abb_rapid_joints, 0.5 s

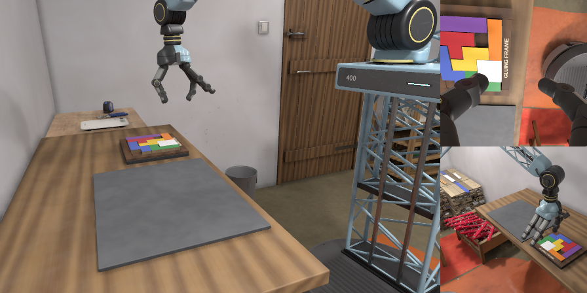R joints 8 51 -49 95 44 57 113, 589 -460 183, -2 1 -100, -99 11 2, 66, tips 0 -46 176, 30 125 157, 0 44 177, -30 125 157. Torso joints 580. Camera 989 606 357, -45 -84 -31, -88 48 -2
MoveAbsJ [8.0,50.8,-49.4,95.4,44.1,56.9,113.2], vmax, fine, tool0;
g_MoveTo 66.3;
Set_thumb [0.0,-46.0,175.7];
Set_index [30.3,124.5,156.8];
Set_middle [0.0,43.6,177.5];
Set_ring [-30.3,124.7,157.0];
Set_torso [580.0];

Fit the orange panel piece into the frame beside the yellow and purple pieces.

Stop;
